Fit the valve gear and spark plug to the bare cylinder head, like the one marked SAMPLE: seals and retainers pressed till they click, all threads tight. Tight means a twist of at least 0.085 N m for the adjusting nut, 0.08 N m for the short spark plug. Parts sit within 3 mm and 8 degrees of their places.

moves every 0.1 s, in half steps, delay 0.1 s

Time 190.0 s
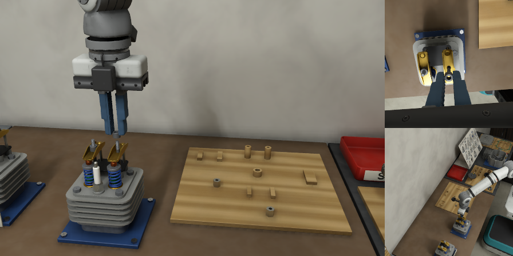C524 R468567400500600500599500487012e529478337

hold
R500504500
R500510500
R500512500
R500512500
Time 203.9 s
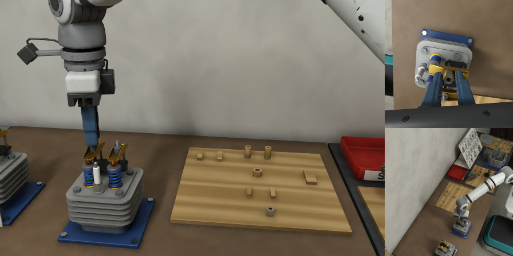C524 R457571401499600500477500597019e522486340

R500498500502382501500
R500500500502382501500
R501500498500382500500
R500500500500390500481
R500498500500430500500
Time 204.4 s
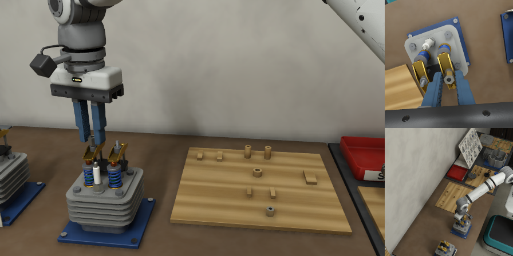C524 R457572401499600500403499525019e522486340

R500498500500474500500
hold
R500500500500508500500
R500500500500548500500
R500500500500592500500
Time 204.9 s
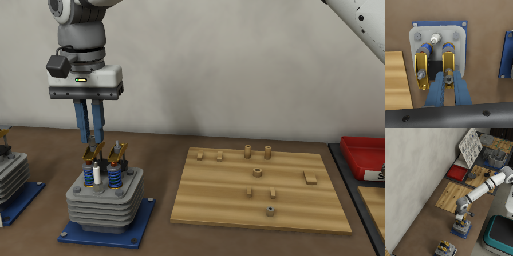C524 R457571401499600500401499510013e522486340

R500500500500614500500
R500500500500618500500
R500500500500618500500
R500500500500618500500
R500500500500618500500
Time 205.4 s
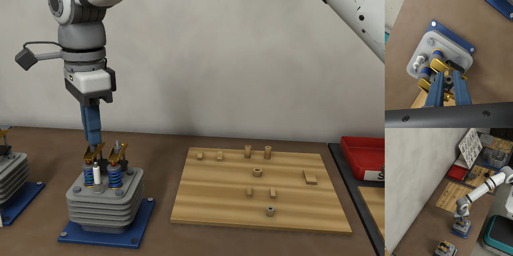C524 R457571401499600500459499591013e522486340

R500500500500618500500
R500500500500618500500
R500500500500618500500
R499500502500618500500
R499500502500620500500
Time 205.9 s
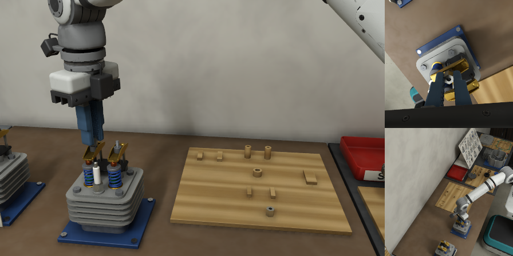C524 R457572401499600500561500579013e522486340

R499500502500620500500
R499500502500618500500
R499500502500618500500
R499500502500618500500
R499500502500618500500
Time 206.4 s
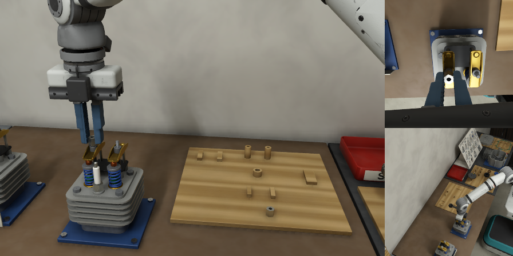C524 R457572401499600500598501482013e522486340

R501500502500618500500
R501500502500618500500
R501500502500618500500
R502500501501620498500
R502500501501620498500
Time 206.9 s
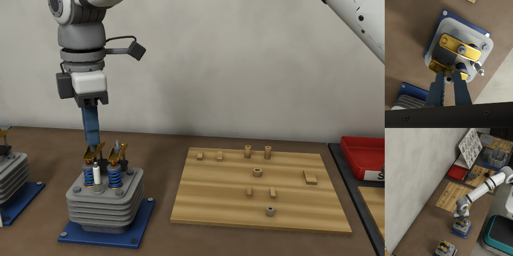C524 R457572401499600500529500404013e522486340

R502500501500618500500
R502500501500610500500
R502500501500570500500
R502500501500526500500
hold
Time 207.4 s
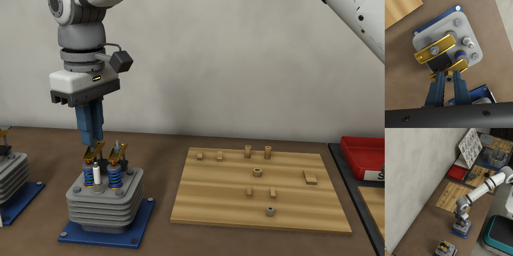C524 R457572401499600500447500415013e522486340

hold
R502500501500500500510
R502500501500500500506
hold
hold
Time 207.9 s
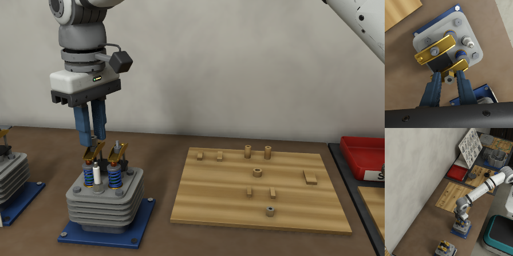C524 R457572401499600500446500416022e522486340

R499498498500490500500
R500498500500450500500
R500498500500408500500
R500500500500386500500
R500500500500382500500
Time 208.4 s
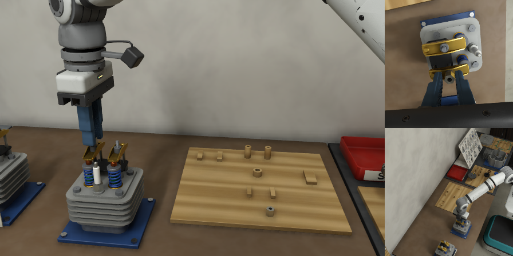C524 R457571401499600500489500401019e522486340

R500500500500382500500
R500500500500382500500
R501500498500382500500
R501500498500382500500
R500500500500382500500
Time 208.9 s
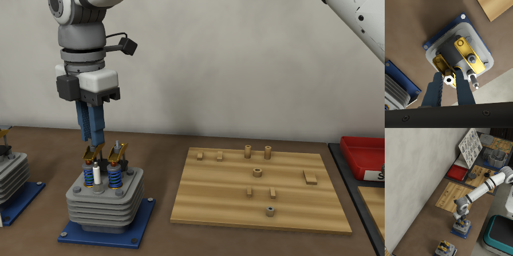C524 R457572401499600500583501444019e522486340

R500500500500382500500
R500500500500382500500
R500498500500382500500
R500498500500382500500
R500500500500382500500
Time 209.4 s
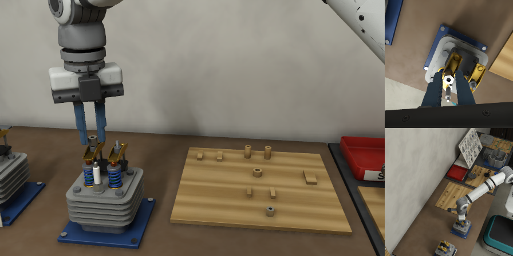C524 R457572401499600500588500548019e522486340

R500500500500382500500
R500500500500382500500
R500500500500380500500
R500500500500380500500
R500500500500382500500
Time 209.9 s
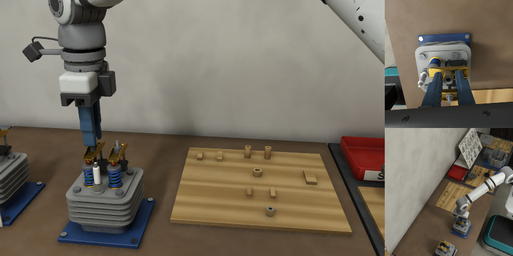C524 R457572401499600500498500600019e522486340

R500500500500382500500
R501498498500382500500
R501498498500382500500
R500500500502382501500
R500500500500390500481
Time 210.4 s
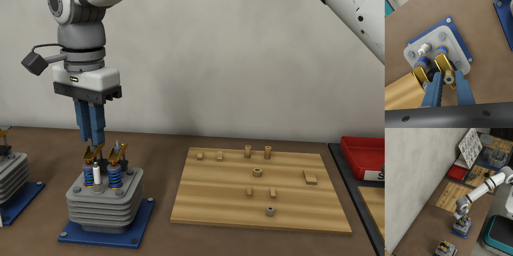C524 R457571401500600500410500544019e522486340

R500500500500430500500
R500500500500474500500
hold
hold
hold
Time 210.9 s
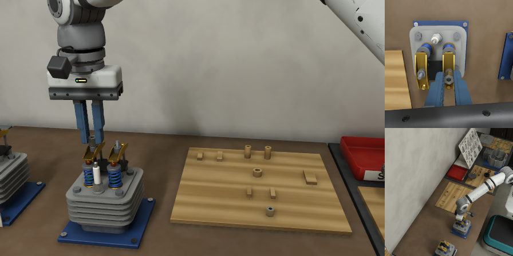C524 R457572401500600500400500504013e522486340

R500498500500508500500
R500498500500548500500
R500498500500592500500
R500498500500614500500
R500498500500618500500
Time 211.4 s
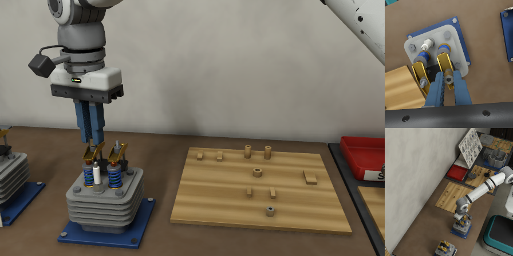C524 R457572401500600500412500547013e522486340

R500498500500618500500
R500498500500618500500
R500498500500618500500
R500498500500618500500
R500498500500618500500
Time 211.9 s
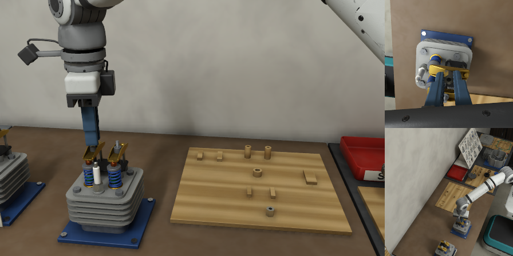C524 R457572401499600500501500600013e522486340

R500498500500618500500
R500498500500618500500
R499498502500620500500
R499498502500620500500
R499498502501618498500
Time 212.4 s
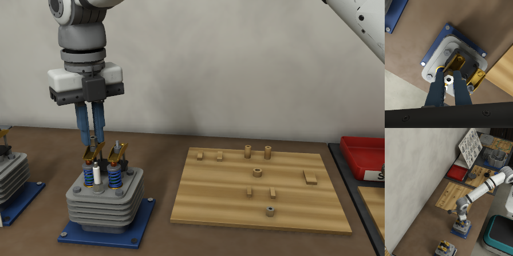C524 R457572401499600500589501545013e522486340

R499498502501618498500
R499498502500618500500
R499498502502618501500
R499498502502618501500
R501498502502618501500
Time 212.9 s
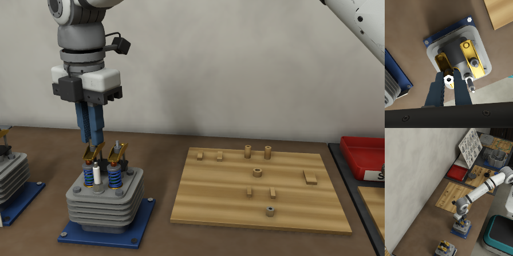C524 R457572401499600500581500442013e522486340

R502498501500618500500
R502498501500618500500
R502498501501620498500
R502498501501620498500
R502498501500610500500
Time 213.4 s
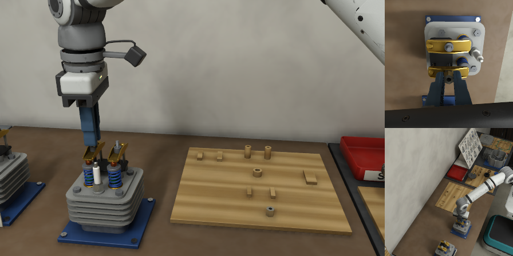C524 R457572401499600500486500401013e522486340

R502498501500570500500
hold
hold
hold
R502498501500500500510
R502498501500500500506
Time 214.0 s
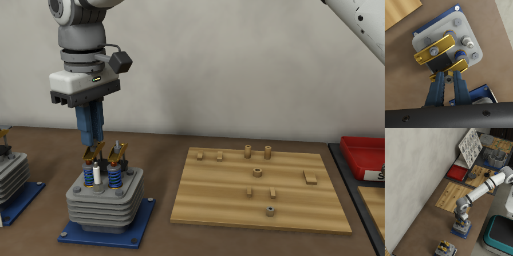C524 R457572401499600500447500416013e522486340

hold
hold
R498500499500474500500
R498500499500428500500
R501500498500394500500
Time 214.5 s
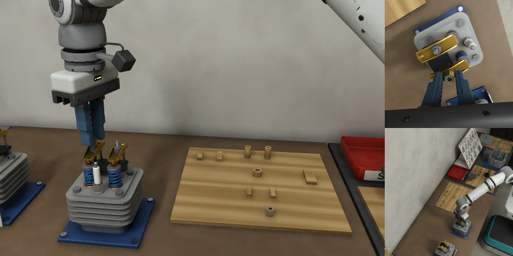C524 R457572401499600500459500409019e522486340

R501500498500382500500
R500500500500380500500
R500500500500382500500
R500500500500382500500
R500500500500382500500
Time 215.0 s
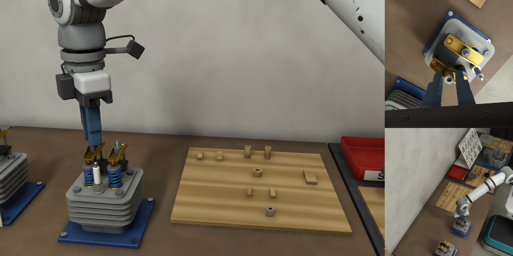C524 R457572401499600500561501420019e522486340

R500500500500382500500
R500500500500382500500
R500498500500382500500
R501498498500382500500
R500500500500382500500
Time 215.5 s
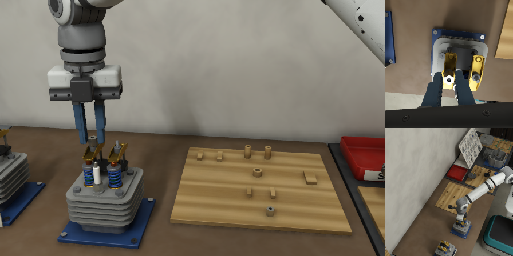C524 R457572401499600501599501517019e522486340

R500500500500382500500
R500500500500382500500
R500500500500382500500
R500500500500382500500
R500500500500380500500
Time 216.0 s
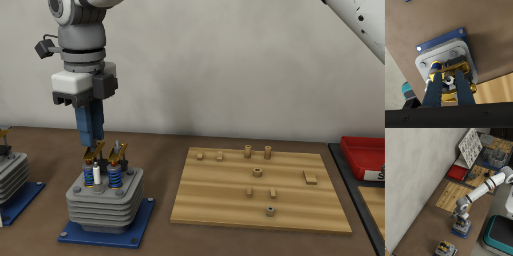C524 R457572401499600500531500595019e522486340

R500500500500380500500
R501498498500382500500
R501498498500382500500
R500500500500382500500
R500500500500382500500
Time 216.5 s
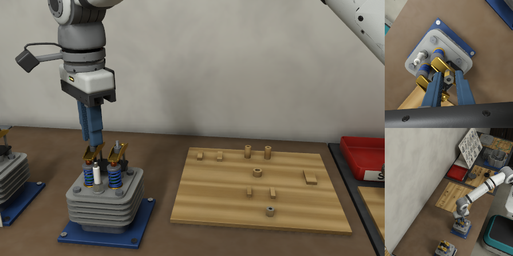C524 R457572401499600500429500571019e522486340

R500500500500382500500
R500498500502408501481
R500500500502454501500
R500500500500488500500
R500500500
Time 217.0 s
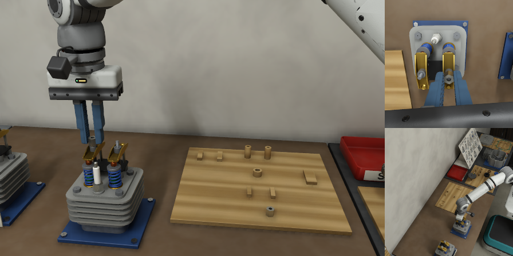C524 R457572401500600501400500504014e522486340

hold
hold
R500500500500526500500
R500500500500572500500
R500500500500606500500
R500500500500618500500
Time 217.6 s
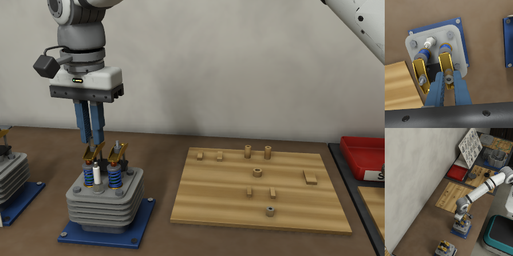C524 R457572401500600500407500537013e522486340

R500500500500618500500
R500500500500618500500
R500500500500618500500
R500500500500618500500
R500500500500618500500
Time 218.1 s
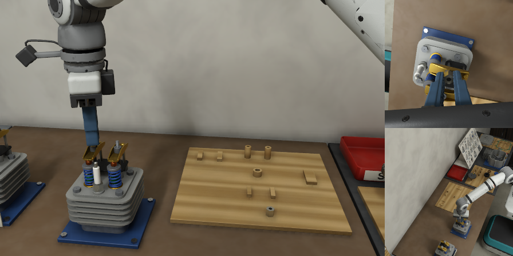C524 R457572401500600500490500600013e522486340

R500500500500618500500
R500500500500618500500
R500500500500618500500
R500500500500620500500
R499500502500620500500
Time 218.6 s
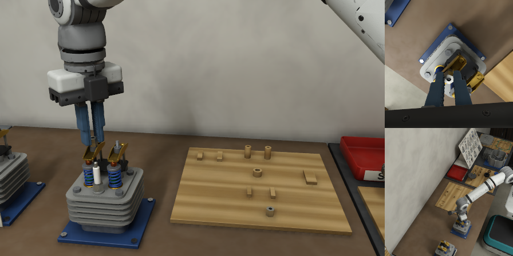C524 R457572401499600500584501555013e522486340

R499500502500618500500
R499500502501618498500
R499500502501618498500
R500500500500618500500
R500500500502618501500
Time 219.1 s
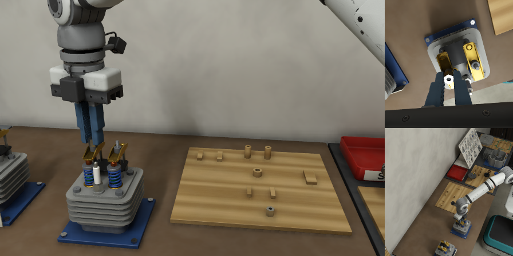C524 R457572401500600500587500451013e522486340

R500500500502618501500
R502500501500618500500
R502500501500618500500
R502500501500618500500
R502500501500620500500
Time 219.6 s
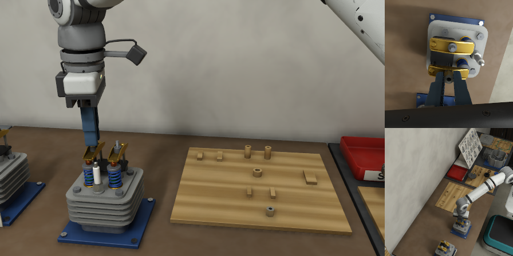C524 R457572401499600500497500400013e522486340

R502500501500594500500
R500500500500546500500
hold
hold
R500500500500500500510
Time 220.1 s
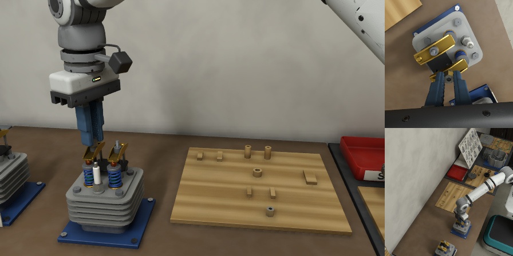C524 R457572401499600500446500416013e522486340

R500500500500500500506
hold
hold
R500500500500492500500
R500500500500452500500
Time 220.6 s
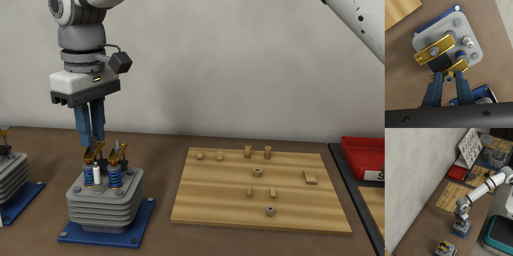C524 R457572401499600500447500415019e522486340

R500500500500408500500
R500498500500386500500
R500498500500382500500
R500500500500382500500
R501500498500382500500
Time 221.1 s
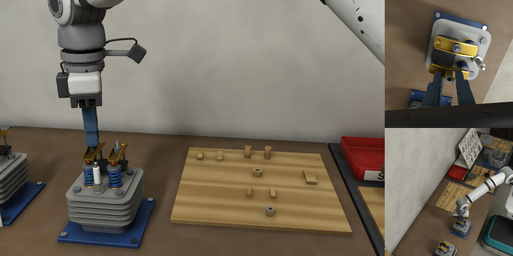C524 R457572401499600500532501405019e522486340

R501500498500382500500
R500500500500382500500
R502500501500382500500
R502500501500380500500
R500498500500380500500
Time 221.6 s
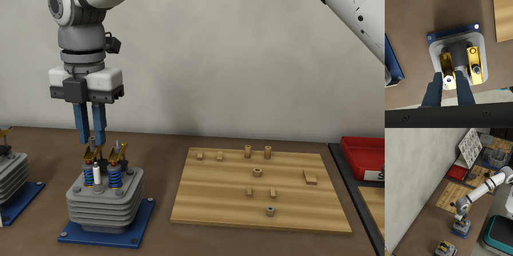C524 R457572401499600501599501484019e522486340

R500498500500382500500
R500500500500382500500
R500500500500382500500
R500500500500382500500
R500500500500382500500
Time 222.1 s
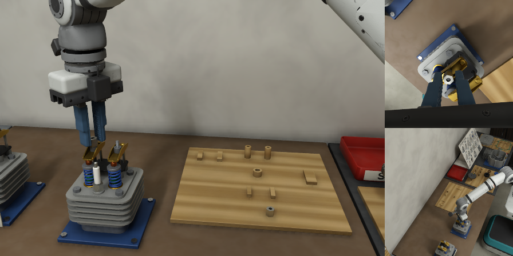C524 R457572401499600500559500580019e522486340

R500500500500382500500
R500500500500382500500
R501500498500382500500
R501498498500382500500
R500498500502382501500
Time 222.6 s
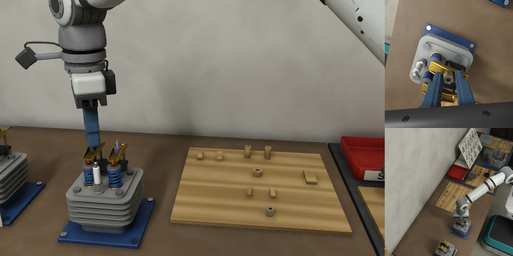C524 R457572401499600500456500590019e522486341

R500500500502382501500
R500500500500382500500
R500500500500390500481
R500500500500430500500
R500500500500474500500
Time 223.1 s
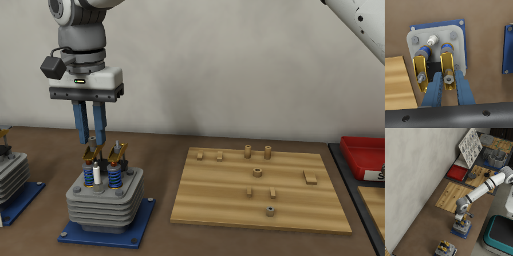C524 R457572401499600500400499509019e522486340

hold
R500500500500500500500
hold
R500500500500508500500
R500500500500548500500
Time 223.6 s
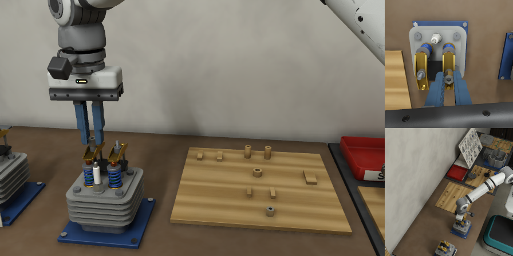C524 R457572401499600500400499505013e522486340

R500500500500590500500
R500500500500610500500
R500500500500614500500
R500500500500614500500
R500500500500614500500
